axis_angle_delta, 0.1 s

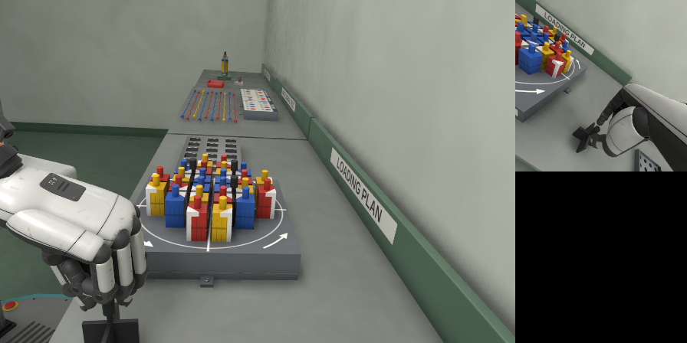R 616 -198 106, 5 5 -100, 88 46 7, 11, tips 21 43 177, 22 87 178, 9 62 105, -14 57 94, -31 55 84. Camera 907 -492 443, -29 88 -37, 94 34 7

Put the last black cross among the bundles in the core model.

position: 0.0 0.0 -0.7; rotation: -0.74 -0.67 0.03 0.1; gripper: 0.2; thumb: 0.0 0.6 0.0; index: 0.1 -0.6 0.0; middle: 0.0 0.0 0.0; ring: 0.0 0.0 0.0; little: 0.1 0.0 0.0
